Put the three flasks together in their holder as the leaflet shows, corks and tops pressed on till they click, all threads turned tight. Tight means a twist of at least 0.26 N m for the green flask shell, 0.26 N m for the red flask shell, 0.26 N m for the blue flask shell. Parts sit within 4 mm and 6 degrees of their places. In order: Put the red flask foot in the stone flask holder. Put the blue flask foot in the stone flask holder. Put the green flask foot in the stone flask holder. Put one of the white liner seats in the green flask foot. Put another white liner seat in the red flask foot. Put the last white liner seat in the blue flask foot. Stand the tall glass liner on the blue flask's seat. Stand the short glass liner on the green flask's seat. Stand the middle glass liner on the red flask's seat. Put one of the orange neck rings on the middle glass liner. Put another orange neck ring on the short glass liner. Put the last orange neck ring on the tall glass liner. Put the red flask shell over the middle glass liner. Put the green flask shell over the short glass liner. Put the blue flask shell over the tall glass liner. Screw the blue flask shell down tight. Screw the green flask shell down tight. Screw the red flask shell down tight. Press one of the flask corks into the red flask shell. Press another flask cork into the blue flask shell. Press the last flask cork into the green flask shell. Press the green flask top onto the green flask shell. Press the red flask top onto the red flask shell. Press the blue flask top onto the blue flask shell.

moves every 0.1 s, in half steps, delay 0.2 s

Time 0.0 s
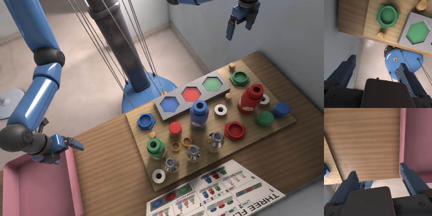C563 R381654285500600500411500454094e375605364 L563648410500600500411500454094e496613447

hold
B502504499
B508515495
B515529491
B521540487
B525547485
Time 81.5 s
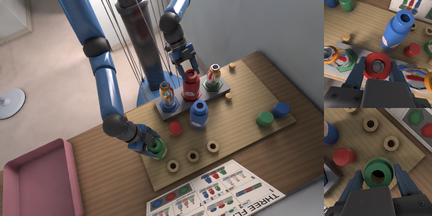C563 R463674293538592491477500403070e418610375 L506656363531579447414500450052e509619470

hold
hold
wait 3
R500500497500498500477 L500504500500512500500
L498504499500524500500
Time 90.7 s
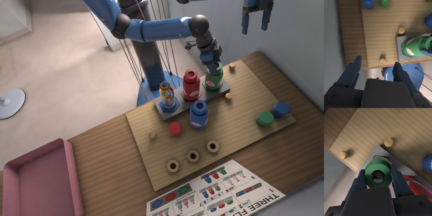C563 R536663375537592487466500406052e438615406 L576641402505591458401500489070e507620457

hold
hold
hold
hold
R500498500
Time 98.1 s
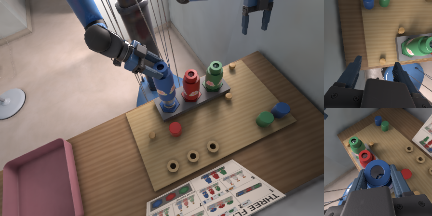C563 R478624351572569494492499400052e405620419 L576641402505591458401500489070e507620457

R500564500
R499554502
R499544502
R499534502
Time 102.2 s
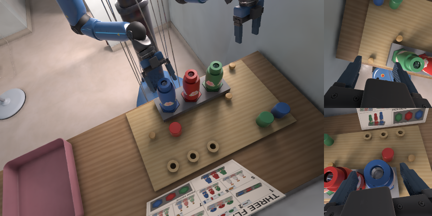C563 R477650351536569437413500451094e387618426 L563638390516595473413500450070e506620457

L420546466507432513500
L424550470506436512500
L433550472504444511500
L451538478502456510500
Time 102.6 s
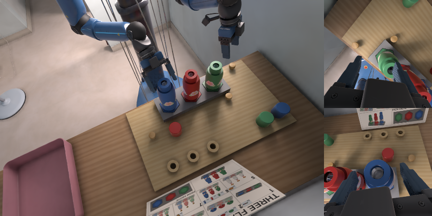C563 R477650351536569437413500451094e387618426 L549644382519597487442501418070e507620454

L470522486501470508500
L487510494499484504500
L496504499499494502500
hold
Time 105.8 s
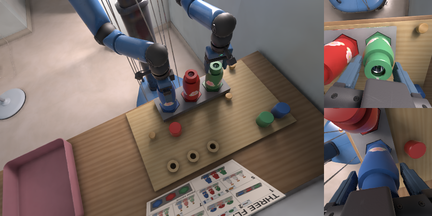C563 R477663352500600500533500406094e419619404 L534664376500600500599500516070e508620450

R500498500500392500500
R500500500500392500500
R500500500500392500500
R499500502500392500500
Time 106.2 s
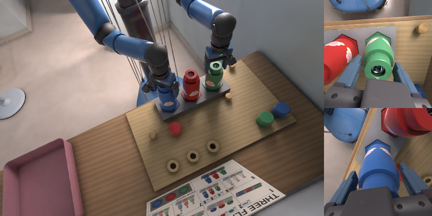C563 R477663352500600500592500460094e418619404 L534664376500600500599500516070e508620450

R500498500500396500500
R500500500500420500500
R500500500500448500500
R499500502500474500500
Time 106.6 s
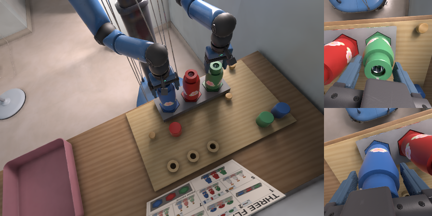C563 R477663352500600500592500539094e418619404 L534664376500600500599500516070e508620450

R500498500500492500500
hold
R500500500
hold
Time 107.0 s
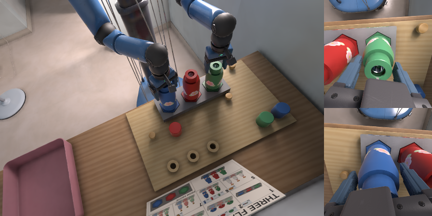C563 R477663352500600500580500561094e418619404 L534664376500600500599500516070e508620450

hold
R500500500500500500482 L500500500500500500477
hold
hold
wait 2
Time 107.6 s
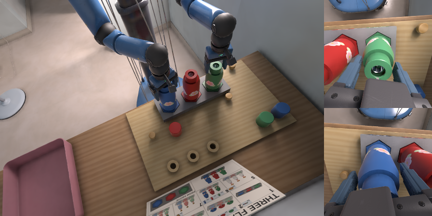C563 R477663352500600500580500561089e419619404 L534664376500600500599500516065e508620450

hold
R500498500500526500500 L500500500500526500500
R500498500500574500500 L500500500500574500495
R500498500500606500500 L499500502500608500500
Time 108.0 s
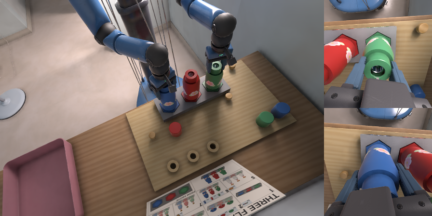C563 R477663352500600500580500561078e419619404 L534664376500600500599500516052e508620450

R500500500500618500500 L499500502498618499500
R499500502500620500500 L499500502500618500500
R499500502498618499500 L500500500500618500500
R499500502500618500500 L500500500500618500500
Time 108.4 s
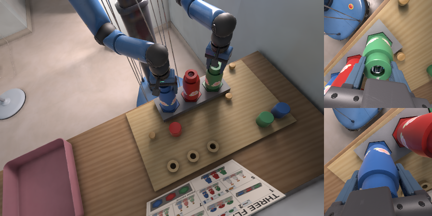C563 R477664352500600500599500484078e419619404 L534664376500600500579500439052e508620450

R500500500500618500500 L500500500500618500500
R498500499500618500500 L500500500500618500500
R498500499500618500500 L500500500499618502500
R500500500500618500500 L500500500499618502500
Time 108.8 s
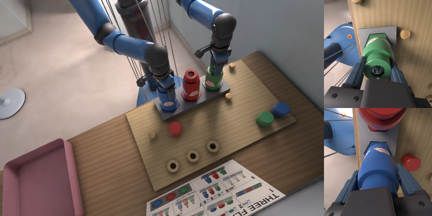C563 R477664352500600500549500413078e418619404 L534664376500600500502500400052e508620450

R499500502500618500500 L500500500500620500500
R499500502500618500500 L498500499500620500500
R499500502500618500500 L498500499499618502500
R500500500502618501500 L499500502499618502500
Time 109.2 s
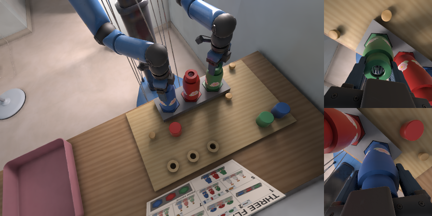C563 R477664352501600500473500404078e418619404 L535664376500600500430500428052e508620450

R500500500502620501500 L499500502499618502500
R499500502500620500500 L498500499500618500500
R499500502500618500500 L498500499502620501500
R499500502500618500500 L499500502502620501500
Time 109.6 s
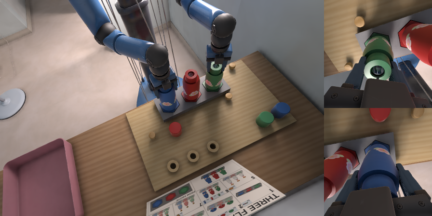C563 R477664351500600500404500472078e418619404 L535665376500600500402500520052e508620450

R499500502502618501500 L499500502499618502500
R499500502502618501500 L499500502500618500500
R499500502500618500500 L497500500502618501500
R499500502500618500500 L499500502502618501500
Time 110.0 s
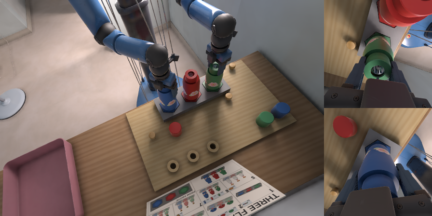C563 R477664351500600500418500557078e418619404 L535665376500600500455500589052e508620450

R499500502502618501500 L499500502500618500500
R499500502502620501500 L499500502500618500500
R499500502500620500500 L500500500502620501500
R500500500500596500500 L500500500500598500500
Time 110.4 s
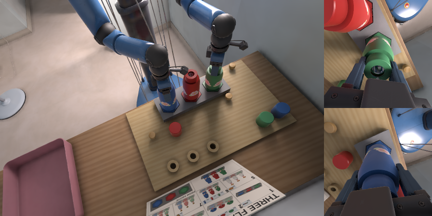C563 R477664351500600500482500598078e418619404 L535665376500600500531500595052e508620450

R500500500500558500500 L499500502500558500500
R500498500500526500500 L499500502500526500500
hold
R500498500500502500500
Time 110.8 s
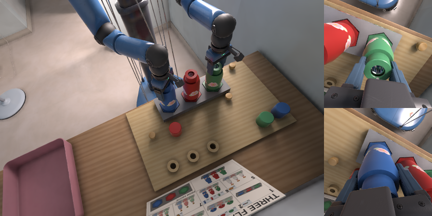C563 R477664352500600500549500587078e418619404 L535665376500600499585500553052e508620450

hold
hold
R500498500500500500516 L499500502500500500520
hold
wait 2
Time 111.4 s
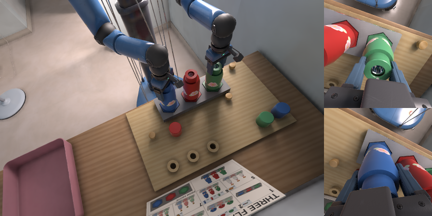C563 R477664352500600500552500585078e418619404 L535665376500600499587500550052e508620450

hold
hold
R500500500500472500500 L501500498500474500500
R500500500500426500500 L501498498500426500500
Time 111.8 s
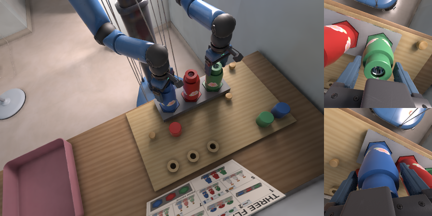C563 R477664352500600500553500585094e418619404 L534665376500600499587500550072e508620451

R499500502500394500500 L500498500500394500500
R499500502500384500500 L499500502500384500500
R500500500500382500500 L499500502500382500500
R500500500500380500500 L500498500500382500500
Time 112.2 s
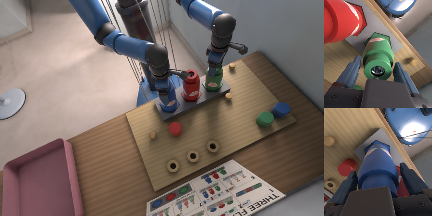C563 R477664352500600500507500600094e418619404 L535665376500600500554500584072e508620450

R500498500500382500500 L500498500500382500500
R500498500500382500500 L500500500500382500500
R500500500500382500500 L500500500502382501500
R500500500500382500500 L500500500502382501500
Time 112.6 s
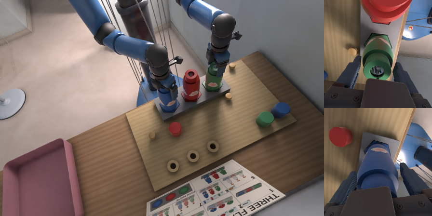C563 R477664352500600500419500559094e418619404 L534665376500600500458500591072e508620450

R500500500500382500500 L500498500500380500500
R500498500500382500500 L500498500500380500500
R500498500499382502500 L500500500500382500500
R500500500499382502500 L500500500500382500500
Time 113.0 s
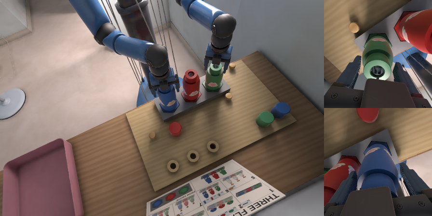C563 R477664352500600500403500474094e418619404 L534665376500600500403500523072e508620450

R500500500500382500500 L499500502500382500500
R500498500500382500500 L499498502500382500500
R499498502500382500500 L500498500500382500500
R499500502500382500500 L500500500500382500500
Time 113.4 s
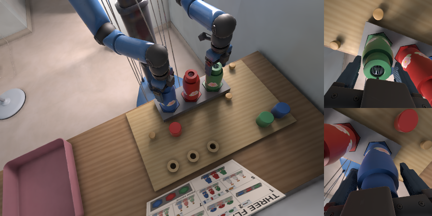C563 R477664351500600500460500408094e418619404 L534665376500600500421500438072e508620450

R500500500500382500500 L500500500500382500500
R500500500500382500500 L500500500500382500500
R500500500500382500500 L500498500500382500500
R500500500500382500500 L500498500500382500500
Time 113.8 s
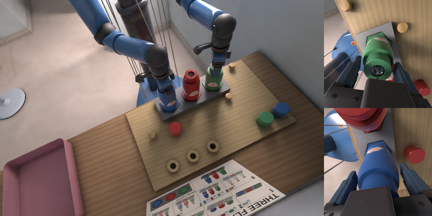C563 R477664352500600500537500407094e418619404 L534665376500600500488500401072e508620450

R500498500500382500500 L500500500500382500500
R500498500500382500500 L500500500500382500500
R500498500498382499500 L500500500500382500500
R499500502498382499500 L500498500500382500500
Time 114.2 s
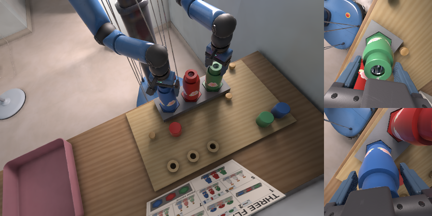C563 R477664352500600501598500481094e418619404 L535665376500600500577500437072e508620450

R499500502500402500500 L499498502500404500500
R500500500500442500500 L499500502500442500500
R500500500500474500500 L500500500500474500500
R500500500 L500500500500490500500
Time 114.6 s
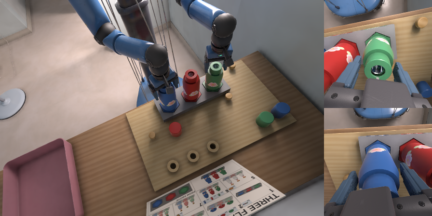C563 R477664352500600500583500555094e418619404 L534665376500600500600500508072e508620450

hold
hold
hold
R500498500500500500482 L500498500500502500475
hold
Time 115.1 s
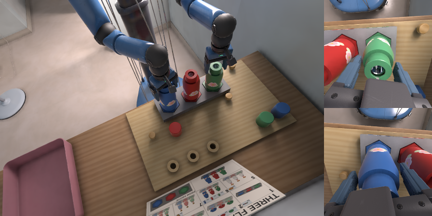C563 R477664352500600500579500561094e418619404 L534665376500600500599500516072e508620450

hold
L500500500
hold
hold
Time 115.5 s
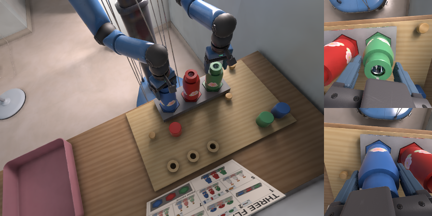C563 R477664352500600500579500561082e418619404 L534665376500600500599500515072e508620450

hold
hold
R500500500500526500500 L498500499501526498495
R500500500500574500500 L498500499498574499500
R500500500500608500500 L500500500500606500500
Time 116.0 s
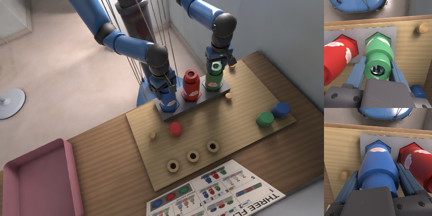C563 R477664352500600500581500559079e418619404 L535665376500600500599500513052e508620450

R500500500500618500500 L500500500500616500500
R500500500500618500500 L500500500500618500500
R497500500500618500500 L500500500500620500500
R497500500500618500500 L498500499499620502500
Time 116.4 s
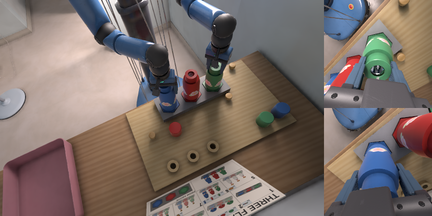C563 R477664352500600500599500484079e419619404 L535665376500600500579500439052e508620450

R500500500500618500500 L497500500499618502500
R500502500500620500500 L497500500499618502500
R497500500500618500500 L497500500499618502500
R497500500500618500500 L497500500499620502500
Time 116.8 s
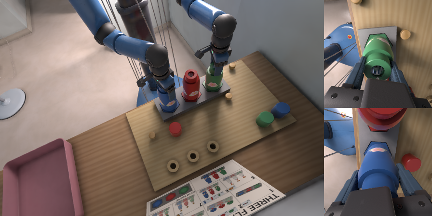C563 R477664352500600500559500419079e418619404 L535665376500600501513501401052e508620450

R499502502500618500500 L497500500499620502500
R499502502500618500500 L497500500499618502500
R497502500500618500500 L497500500499618502500
R497502500500620500500 L497500500500618503500
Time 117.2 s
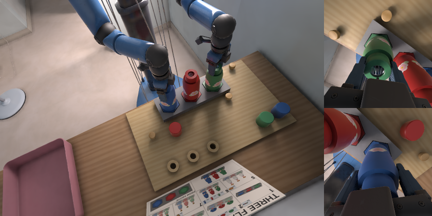C563 R477664352500600500463500407079e418619404 L535665376501600500423501437052e508620450

R499502502500620500500 L497500500500618503500
R499502502500618500500 L499500502500618503500
R499502502500618500500 L499500502500620503500
R499502502500618500500 L499500502502618501500
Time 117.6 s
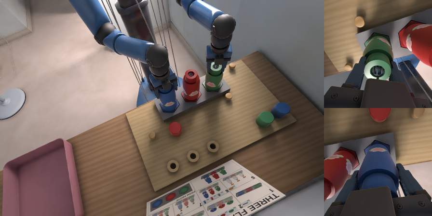C563 R477664352500600500408500461079e418619404 L535665376501600500400501509052e508620450

R499502502500618500500 L497500500502618501500
R499502502502618501500 L499500502502620501500
R499502502502618501500 L499500502502618501500
R499500502500618500500 L499500502502618501500
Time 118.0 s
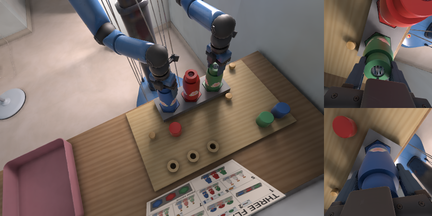C563 R477665351500600500418500557079e418619404 L535665376501600500455500589052e508620450

R499500502500618500500 L499500502502618501500
R499502502500618500500 L499500502500618500500
R499502502500618500500 L499500502500618500500
R499500502500598500500 L500500500501598498500
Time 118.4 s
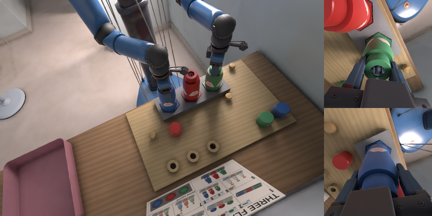C563 R477665352500600500493500600079e418619404 L535666376500600500542500591052e508620450

R500500500500560500500 L500500500501560498500
R500500500500530500500 L497500500500532500500
hold
R500500500500508500500
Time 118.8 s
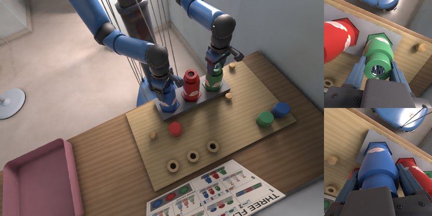C563 R477665352500600500548500588079e418619404 L535666376501600500584500554053e508620450

hold
hold
R500500500500506500515 L500500500500504500520
hold
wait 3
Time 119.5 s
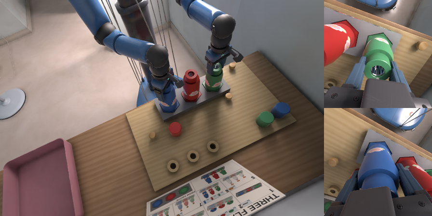C563 R477665352500600500550500586079e418619404 L535666376501600500586500551052e508620451

hold
hold
hold
R499500502500474500500 L500490500
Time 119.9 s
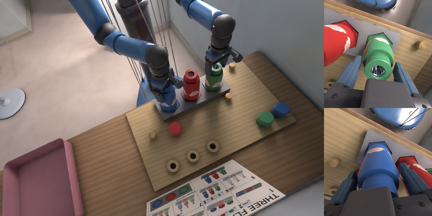C563 R477665352500600500552500585094e418619404 L534666376500600500587500550072e508620451

R499500502500428500500 L500474500
R500500500500396500500 L501462498500492500500
R500500500500388500500 L505458494502478501500
R500500500500386500500 L521468484502454501479
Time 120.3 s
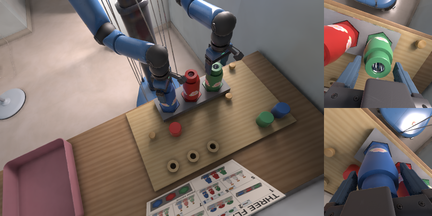C563 R477665352500600500519500598094e418619404 L535662376501600500586500550072e508620450

R500500500500386500500 L545484467502428501500
R500500500500386500500 L561498459502410501500
R501500498500386500500 L569510466500404503500
R500500500500386500500 L569518481500402503500
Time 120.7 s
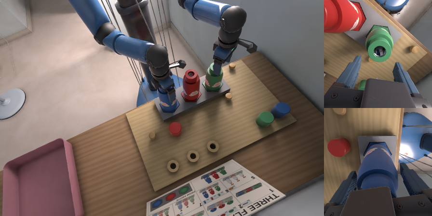C563 R477665352500600500447500584094e418619404 L539657372500600500565500576072e511619443

R500498500500384500500 L564524500500402503500
R499488502496410502500 L556530522499402504500
R499470502490458502500 L546538542498404506500
R500454500484490500500 L536546560498404506500
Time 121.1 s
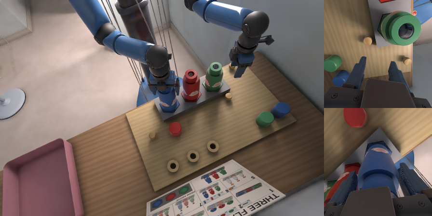C563 R477665351500600499400500505094e418619405 L556661368496600500487500599051e518617436

R500442497478500498500 L528556577496402505500
R500434497476502498500 L519562585493406505500
R500430497476500498500 L512568590492410504500
R507438501483484499500 L506568585493416502500
